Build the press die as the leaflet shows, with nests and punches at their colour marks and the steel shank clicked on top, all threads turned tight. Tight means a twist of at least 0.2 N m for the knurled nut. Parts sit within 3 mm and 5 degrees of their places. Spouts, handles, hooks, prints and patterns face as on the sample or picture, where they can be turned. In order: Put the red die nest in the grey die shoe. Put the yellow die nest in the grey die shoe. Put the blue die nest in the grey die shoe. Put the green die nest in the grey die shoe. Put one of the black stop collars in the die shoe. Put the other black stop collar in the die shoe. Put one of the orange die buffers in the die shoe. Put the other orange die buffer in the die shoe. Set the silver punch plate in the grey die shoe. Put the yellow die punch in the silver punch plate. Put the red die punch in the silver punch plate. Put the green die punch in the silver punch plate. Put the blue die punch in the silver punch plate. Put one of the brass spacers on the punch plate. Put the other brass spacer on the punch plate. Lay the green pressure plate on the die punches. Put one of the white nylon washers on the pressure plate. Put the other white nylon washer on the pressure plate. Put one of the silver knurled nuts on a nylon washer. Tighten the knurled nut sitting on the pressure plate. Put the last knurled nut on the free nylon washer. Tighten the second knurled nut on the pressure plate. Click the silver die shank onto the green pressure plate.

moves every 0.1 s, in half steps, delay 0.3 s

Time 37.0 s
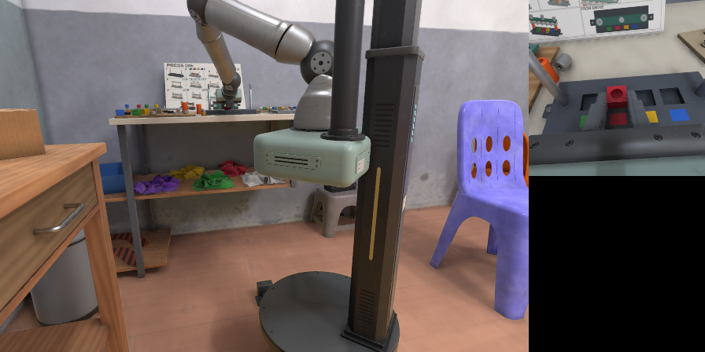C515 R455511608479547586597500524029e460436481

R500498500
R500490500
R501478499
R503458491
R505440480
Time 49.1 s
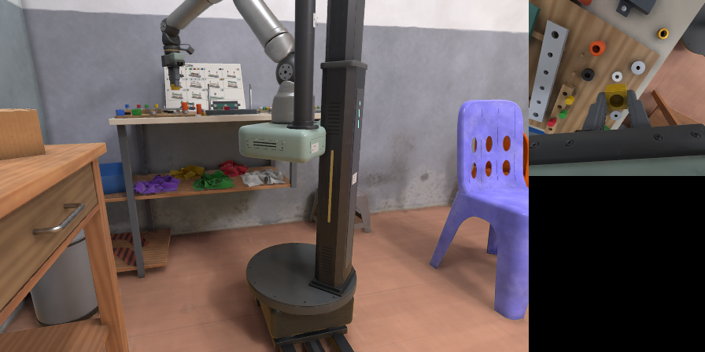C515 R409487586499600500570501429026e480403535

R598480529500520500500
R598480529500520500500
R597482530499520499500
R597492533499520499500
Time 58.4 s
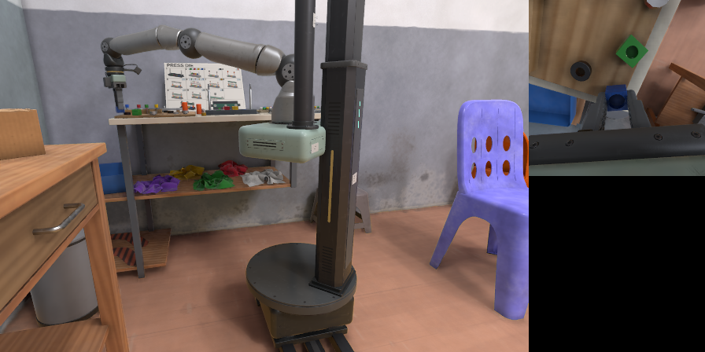C515 R353508559500600499561499420026e441444531

R599482533500508500500
R598492537499508499500e562430496
R598494540500510497500
R597496541500510497500
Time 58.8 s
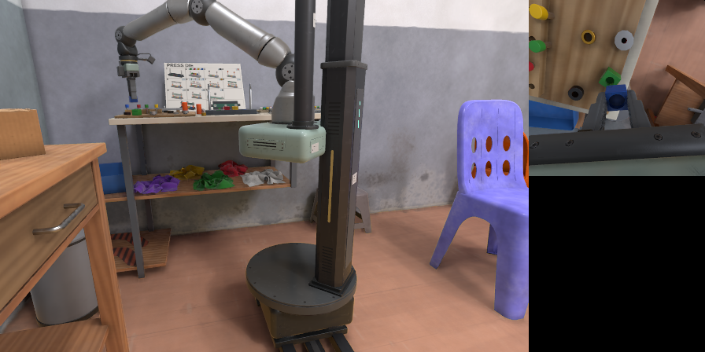C515 R372499563499600500555501417026e456419530

R597496541500508500500
R597496541500508500500
R597496541499508499500
R595496543499508499500
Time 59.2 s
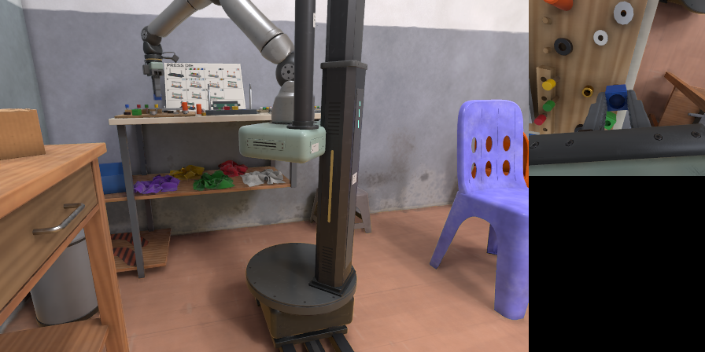C515 R394498572499600500549500413026e470407530

R595496543501510499500
R597496541501510499500
R597496541500508500500
R597494541500508500500
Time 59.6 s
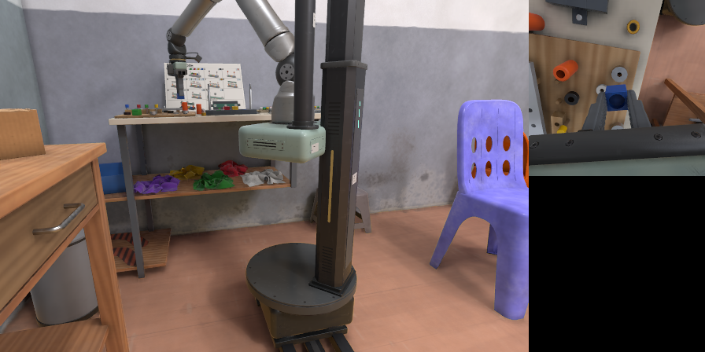C515 R415497581499600499544500410026e482400531

R594494541500508500500
R594496541500508500500
R598498543500510500500
R595500543500510500500
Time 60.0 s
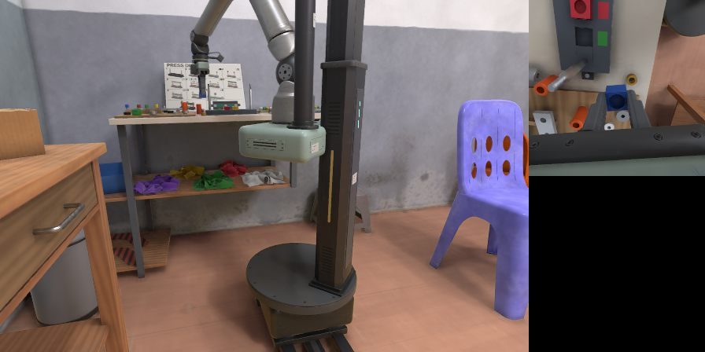C515 R437496590499600500537500407026e493395531

R591506547500508497500
R587516551500508497500
R578528554500508500500
R556536549500508500500
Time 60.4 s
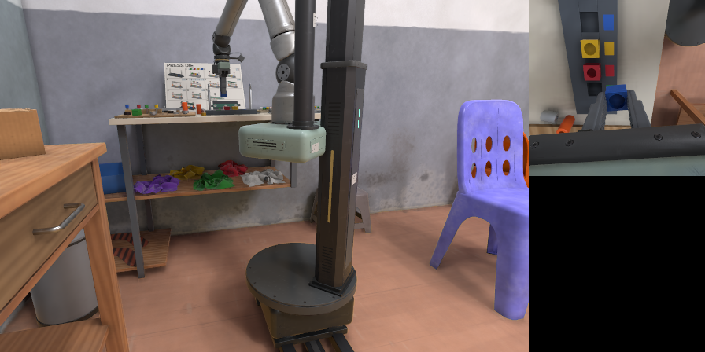C515 R459496600499600500531500405026e500393533

R530542541500506500500
R512536525
R504524513501502499500
R499512504
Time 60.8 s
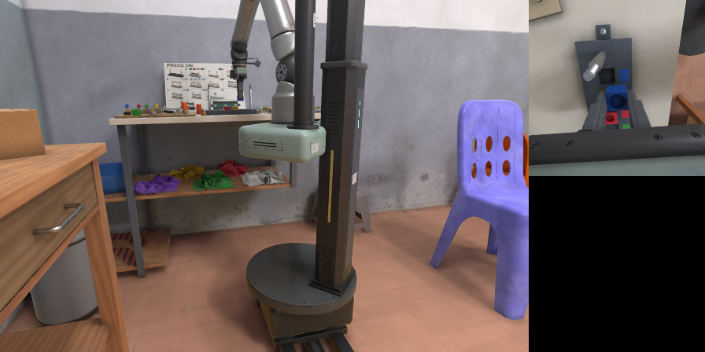C515 R473503611499600500525500403026e500396541

hold
hold
hold
R499506499
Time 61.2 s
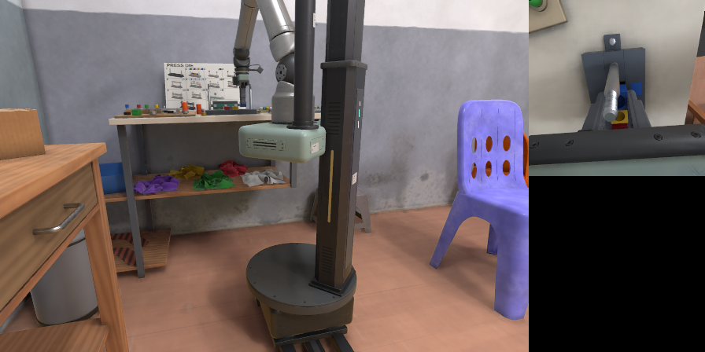C515 R474508614500600500524500403026e498398543

R499512499
R500514500499500501500
R500512500
R500512500
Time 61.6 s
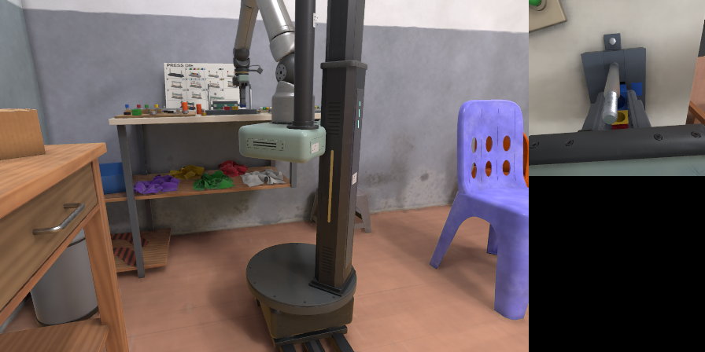C515 R474509614500600500524500403026e498398544

R500512500
R500510500
R500506500
R500504500
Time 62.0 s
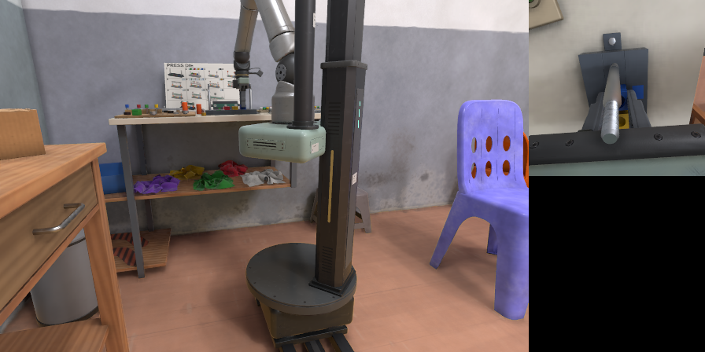C515 R474512614499600499524500403026e498399545

hold
hold
R500500500500500500512
hold
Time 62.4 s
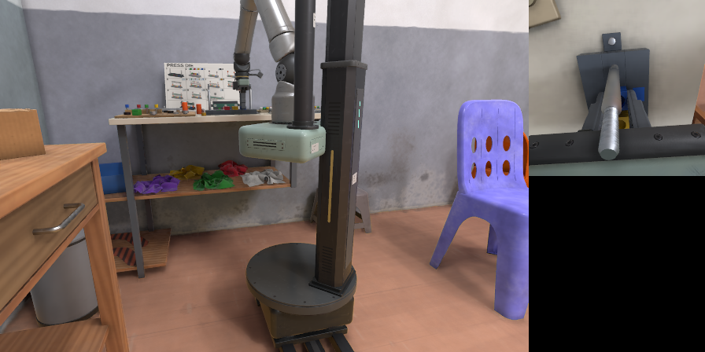C515 R474513614499600499524500403026e497399546

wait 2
R500498500
R500490500
R501480499501500501504
R500470494501504501500
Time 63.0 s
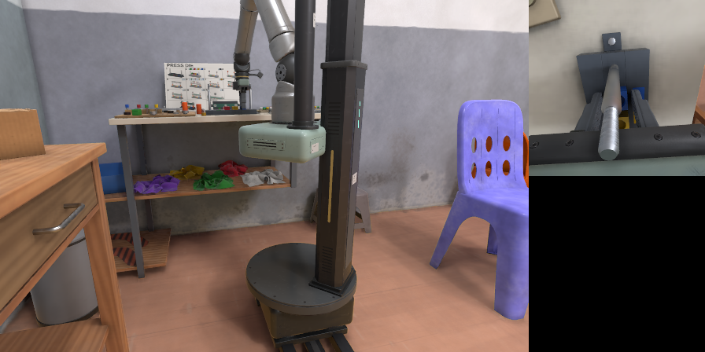C515 R474513614499600499524500403038e497399546

R498462487500510500500
R487458476499518499500
R476458465499526499500
R457464458500532500500
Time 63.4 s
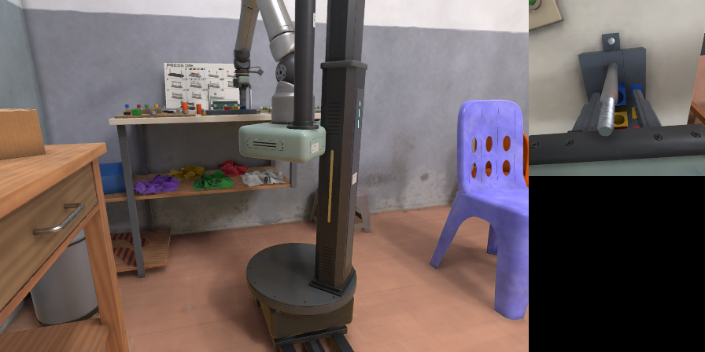C515 R474508613498600500521500402042e499397542

R442472457500534500500
R433482460500534500500e477498472
R430490463500536500500
R427496463499536499500
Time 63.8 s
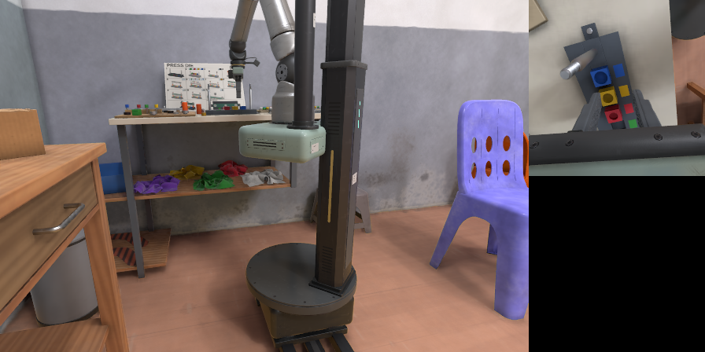C515 R467499605499600500500500400042e499394534

R426500467499536499500
R425502468500534500500
R426502467500534500500
R426502467500536500500
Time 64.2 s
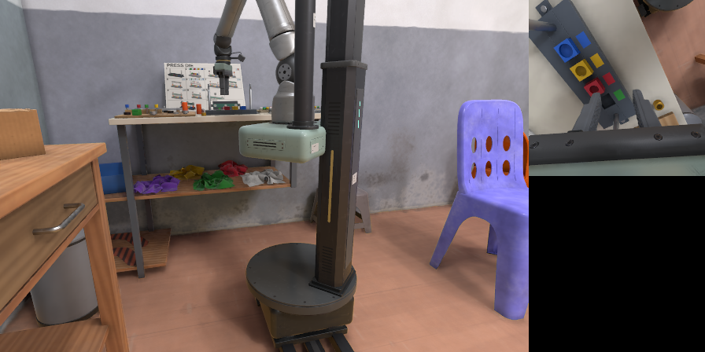C515 R451497597500600500473500404042e493395530

R425504468500536500500
R426504470500536503500
R426502470500536503500
R426502467500536500500
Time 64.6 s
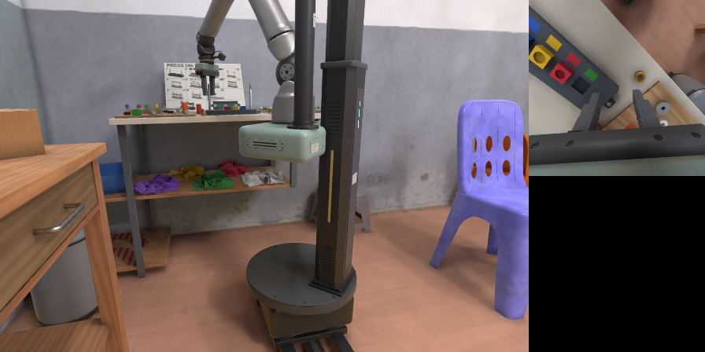C515 R434497589500600500448500415042e484398527

R425504468500534500500
R426504470500534500500
R426502467500536500500
R426502467500536500500
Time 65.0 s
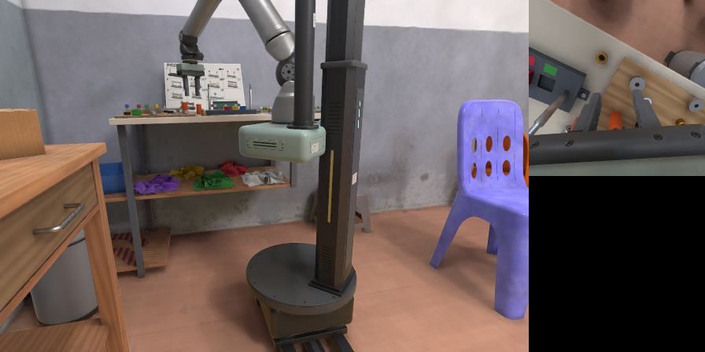C515 R417498582500600500426500432042e475402525

R426502470500536500500
R425504468499536501500
R425504468499534501500
R426506470500534500500
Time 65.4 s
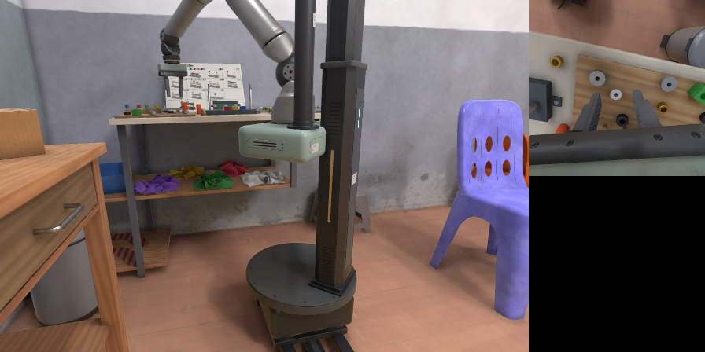C515 R401499575500600500411501455042e465409522

R425508471500536500500
R425512474501536501500
R429516478501534501500
R439522485500528500500
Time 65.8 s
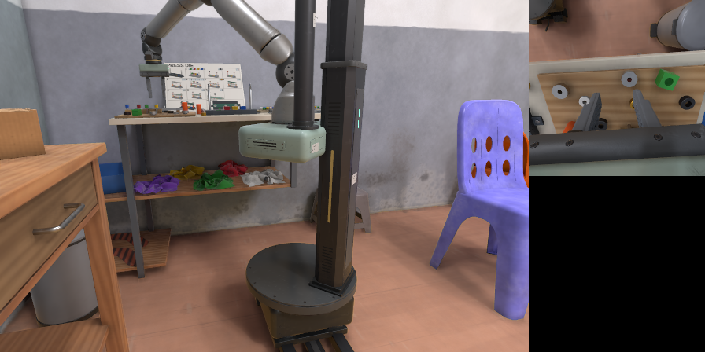C515 R384500568501600499402501481042e455418520

R455526495500522500500
R475522503499516501500
R489514506499510501500
R497508506
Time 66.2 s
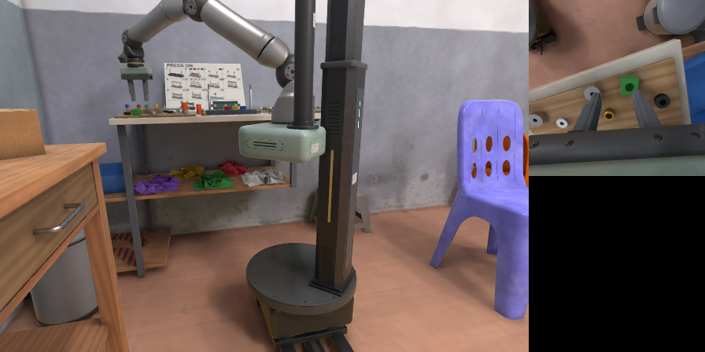C515 R369504564501600500400501505042e445430520

R499502501
hold
hold
R500506500501500501500
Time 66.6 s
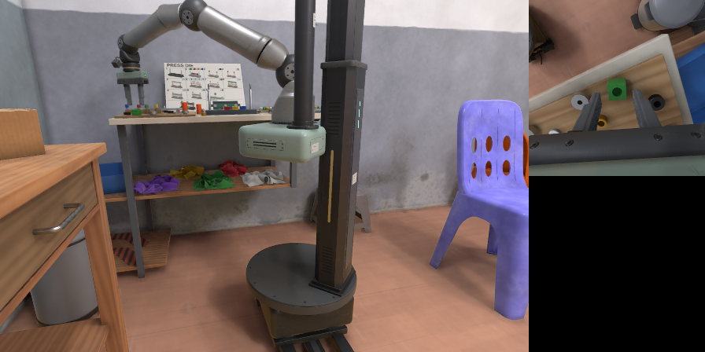C515 R367507565500600499401500512042e444433521

R500514500
R499522499
R501528499
R501526499
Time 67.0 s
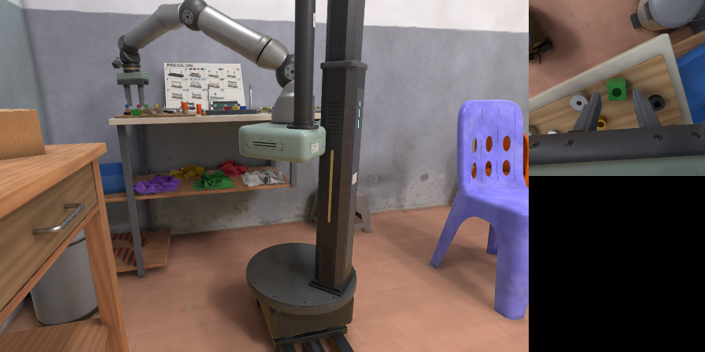C515 R366508565500600500401500512042e444433521

R500518500
hold
hold
R500500500500502500460
